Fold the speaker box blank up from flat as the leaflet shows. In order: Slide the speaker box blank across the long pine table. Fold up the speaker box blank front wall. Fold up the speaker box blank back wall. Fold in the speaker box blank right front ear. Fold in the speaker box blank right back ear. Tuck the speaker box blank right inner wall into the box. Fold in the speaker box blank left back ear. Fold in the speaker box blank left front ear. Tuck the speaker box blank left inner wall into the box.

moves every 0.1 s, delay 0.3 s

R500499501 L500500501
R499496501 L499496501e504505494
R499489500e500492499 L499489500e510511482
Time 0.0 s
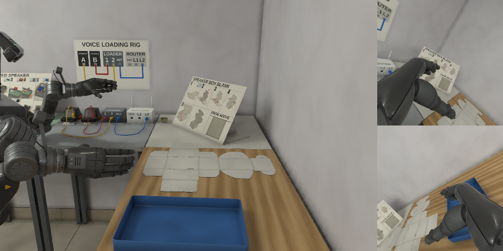C518 R450582448538527588592496462096t515488623i521606624m504606625r487607622l472604602e357630408 L412569592593523470464530412096t515512623i521394624m504394625r487393622l472396602e317618626

R498481500500500499500e501485497 L498480499500500499500e513510471
R499474500e502479495 L498473499e515504468
R499471500e504476493 L499471501e515498469
R500473501e504476493 L500474502e512493473
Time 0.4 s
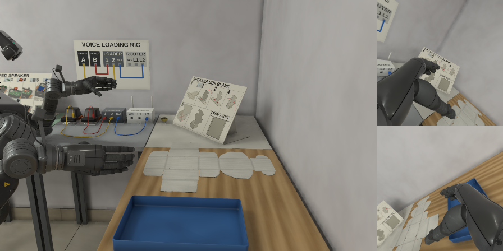C518 R450579448538527589592496462096t515488623i521606624m504606625r487607622l472604602e358629408 L412566592593523470464531412096t515512623i521394624m504394625r487393622l472396602e319620623

R500477502e503479496 L501478502e507491476
R500479502e502480497 L500480502e504490478
R500478502e503481498 L500481502e505490477
R501478503e504480497 L501480503e507490474
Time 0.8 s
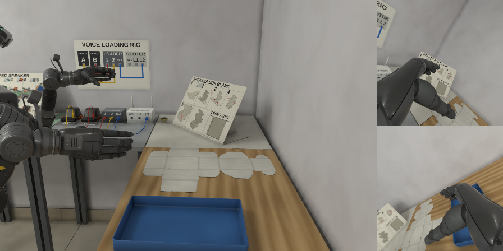C518 R450569448538526589592495462096t515488623i521606624m504606625r487607622l472604602e359620405 L412554592593522470464531412096t515512623i521394624m504394625r487393622l472396602e324619612

R501482503e503483500 L502484503500500501500e506492472
R501490503500500501500e500489503 Le505497471
Re500496503
hold
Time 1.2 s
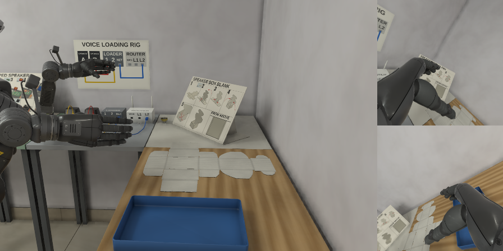C518 R450560448538526589592495462096t515488623i521606624m504606625r487607622l472604602e360612404 L412546592593522470464531412096t515512623i521394624m504394625r487393622l472396602e326615602

hold
hold
hold
L500499501 B500500499
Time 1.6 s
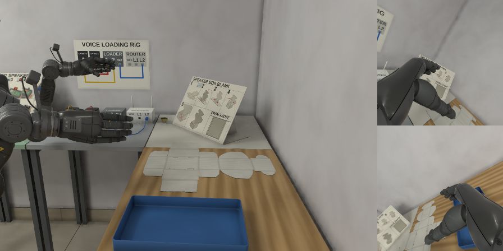C518 R450559448538527589592496462096t515488623i521606624m504606625r487607622l472604602e360609405 L412546592593523470464531412096t515512623i521394624m504394625r487393622l472396602e327615595

B501501494
B504502484
R500499502499500500500 B506502473
R501499503 B508503462
B510504453
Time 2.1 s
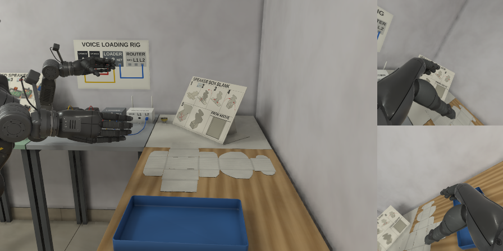C518 R450559447538527588592496461096t515488623i521606624m504606625r487607622l472604602e360609405 L413545592593523470464531412096t515512623i521394624m504394625r487393622l472396602e328615595

B512505444
B514506436
B515507430
L501500502 B517507425
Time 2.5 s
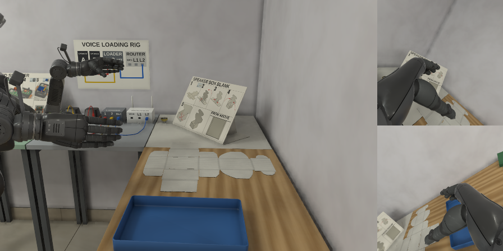C518 R445559437548527584587496452096t515488623i521606624m504606625r487607622l472604602e351609404 L423545585589523460454531416096t515512623i521394624m504394625r487393622l472396602e339615598

B517506423
B518506420
B518507420
B517507422
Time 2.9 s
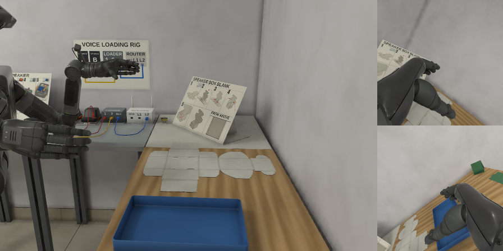C518 R432559421564527572576496435096t515488623i521606624m504606625r487607622l472604602e333609407 L441545569579523443438531427096t515512623i521394624m504394625r487393622l472396602e361615599

B516506424
B516506428
B515506433
B513505441
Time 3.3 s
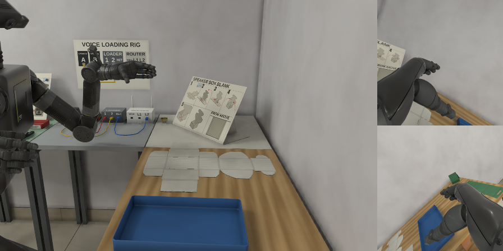C518 R413559404579527555558496419096t515488623i521606624m504606625r487607622l472604602e314609415 L457545546563523426423531444096t515512623i521394624m504394625r487393622l472396602e387615594

B511504450
B508504460
B506503469
B504502479
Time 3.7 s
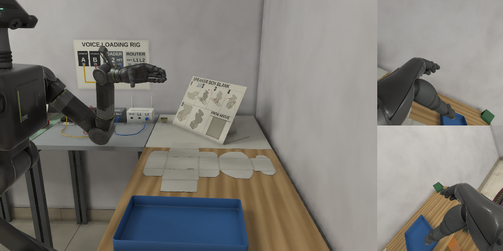C518 R394559394588527538540496409096t515488623i521606624m504606625r487607622l472604602e299609425 L466545525547523415413531461096t515512623i521394624m504394625r487393622l472396602e407615585

B502501490
hold
hold
hold
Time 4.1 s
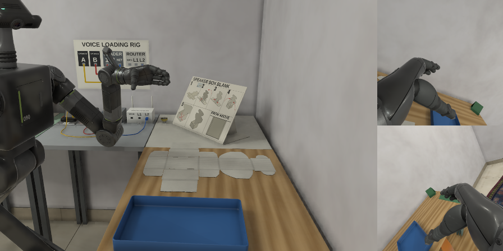C518 R384559391592527529531496405096t515488623i521606624m504606625r487607622l472604602e293609430 L469545513538523410410531470096t515512623i521394624m504394625r487393622l472396602e416615580

R502500502
R505501502501498500500
R508504503502497501500
R511506504503496501500e507503495
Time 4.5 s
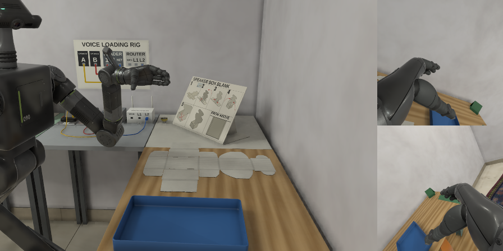C518 R384559391592527529531496405096t515488623i521606624m504606625r487607622l472604602e293609431 L469545513538523410410531470096t515512623i521394624m504394625r487393622l472396602e416615579

R514508505504494501500e510505494
R517509507505493501500e512505492
R520511509505491502500e511504491
R523513511506490502500e513504490
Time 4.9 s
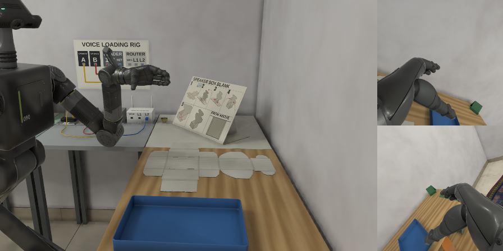C518 R386561392591527533534498406096t515488623i521606624m504606625r487607622l472604602e294609430 L469545513538523410410531470096t515512623i521394624m504394625r487393622l472396602e416615579

R525515513506488503500e516504489
R527516516507487504500e517504489
R529516519507486504500e519504487
R530517523507484505500e521504486
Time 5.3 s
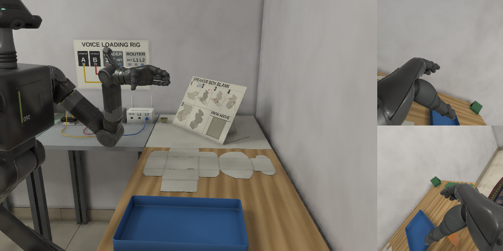C518 R393565395585526545546506411096t515488623i521606624m504606625r487607622l472604602e299611426 L469545513538523410410531470096t515512623i521394624m504394625r487393622l472396602e416615579

R531518526506483506500e522503485
R531519529506482507500e524501485
R530520532505481507500e525501485
R528520534505480508500e526499484
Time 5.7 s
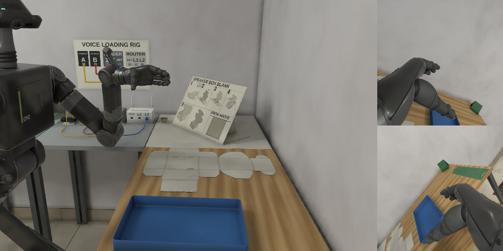C518 R404572403573525564561517423096t515488623i521606624m504606625r487607622l472604602e307613421 L469546513538523410410531470096t515512623i521394624m504394625r487393622l472396602e416615579

R526520536504479509500e527497483
R523520537503479510500e527495483
R520521538502479511500e527494484
R518522539502479512500e528493485
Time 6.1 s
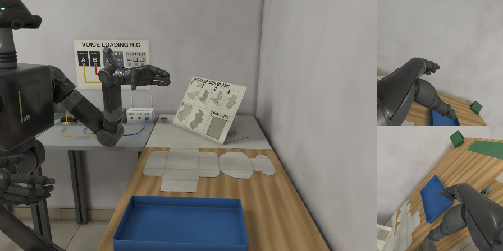C518 R415581416551525582577529444096t515488623i521606624m504606625r487607622l472604602e317614415 L469546513538523410410531470096t515512623i521394624m504394625r487393622l472396602e416615579

R516522536502481512500e528493486
R517523533502484512500e529494488
R520522530502488512500e531497492
R527521529502493512500e535500497
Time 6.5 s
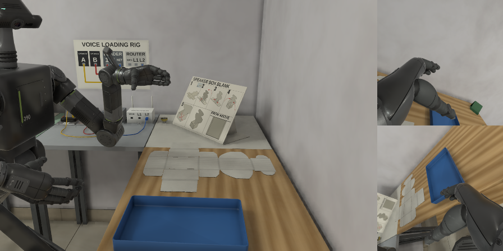C518 R422590432520526594585543470096t515488623i521606624m504606625r487607622l472604602e328611409 L469545513538523410410531470096t515512623i521394624m504394625r487393622l472396602e416615580

R537518528503499512500e540503502
R547515530504505511500e544505507
R555509533504509509500
R559503537503511507500
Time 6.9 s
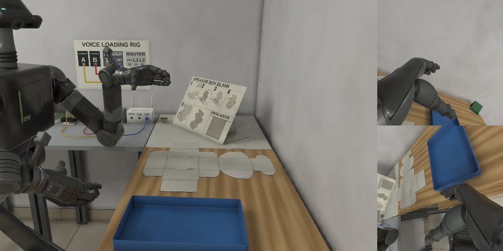C518 R430599444498524597580558487096t515488623i521606624m504606625r487607622l472604602e341610405 L469545513538523410410531470096t515512623i521394624m504394625r487393622l472396602e416615579

R561497541502512505500e554500516
R560492544500512504500e554495516
R557487548499511503500e554489517
R552483551498510501500e553484519
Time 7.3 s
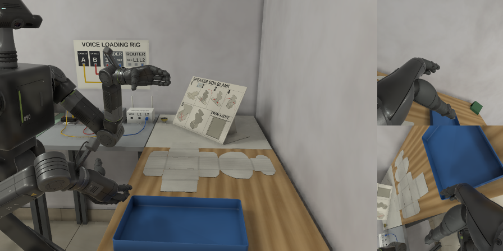C518 R451603457503519598570569484096t515488623i521606624m504606625r487607622l472604602e360612409 L469546513538523410410531470096t515512623i521394624m504394625r487393622l472396602e416615580

R547482553498509501500e551480520
R541484554497508501500e548477521
R534486554495508502500e544474521
R527489553494507502500e541472521
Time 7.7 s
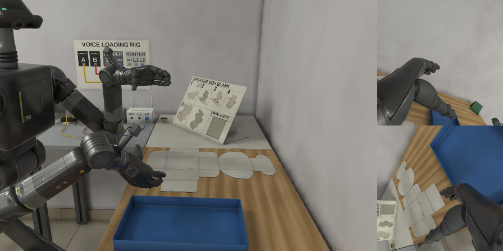C518 R474600475515520597564572474096t515488623i521606624m504606625r487607622l472604602e382608416 L470546513538523410410531470096t515512623i521394624m504394625r487393622l472396602e416615579

R522493550494507502500e536471521
R517498545494507502500e531471520
R514500538493507502500e527471519
R512502532492507502500e525472519
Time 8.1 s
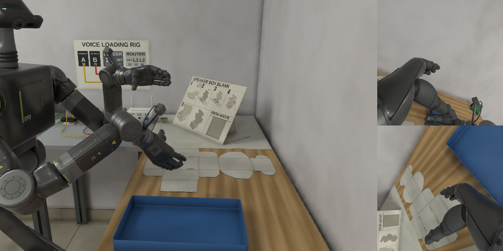C518 R489595496524527593559572464096t515488623i521606624m504606625r487607622l472604602e400597425 L470546513538523410410531470096t515512623i521394624m504394625r487393622l472396602e416615579

R510502526492507501500e521473518
R509502522492507500500e518473517
R509501517493507499500e515474515
R509500512493507498500e513476514
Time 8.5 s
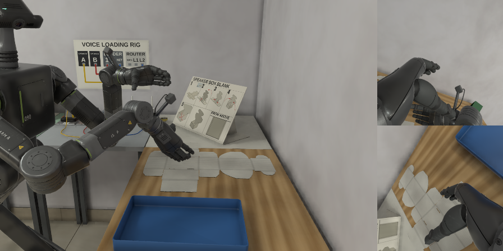C518 R496596512531537588553570452096t515488623i521606624m504606625r487607622l472604602e412586432 L470546513538523410410531470096t515512623i521394624m504394625r487393622l472396602e416615579

R509499509493506498500e511478513
R508497507494506497500e509481512
R507497504495506497500e507483511
R506496503496505497500e505485509
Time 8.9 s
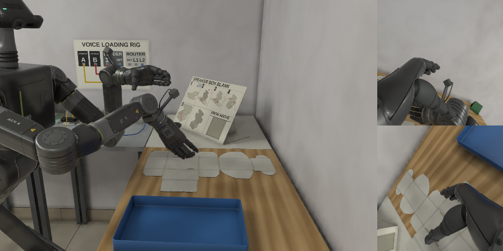C518 R501598519540545580548564440096t515488623i521606624m504606625r487607622l472604602e418576439 L470546513538523410410531470096t515512623i521394624m504394625r487393622l472396602e416615579

R505496501496504497500e504487508
R504497501497503498500e503491506
R503497500498502498500e502493504
hold
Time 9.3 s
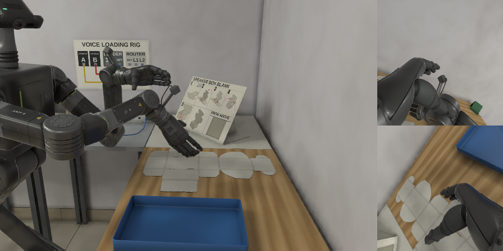C518 R504597521548549573546557432096t515488623i521606624m504606625r487607622l472604602e421568443 L470545513538523410410531470096t515512623i521394624m504394625r487393622l472396602e416615579

hold
R499499500
hold
hold
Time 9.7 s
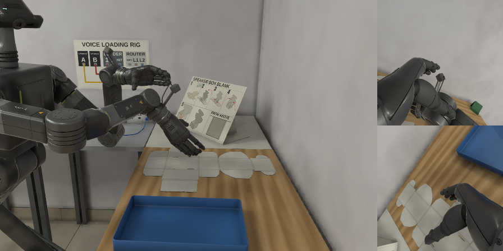C518 R506597521551550570545554429096t515488623i521606624m504606625r487607622l472604602e422565444 L470546514538523410410531470096t515512623i521394624m504394625r487393622l472396602e416615579

hold
hold
R498497499
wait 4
Le505495512
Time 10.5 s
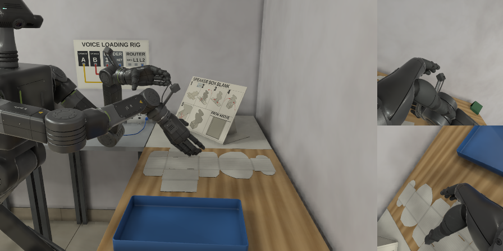C518 R506596521551550570545554429096t515488623i521606624m504606625r487607622l472604602e422565444 L470546513538523410410531470096t515512623i521394624m504394625r487393622l472396602e416615579

Le510488527
Le512482537
Le512479537
Le511477536
Le509477533
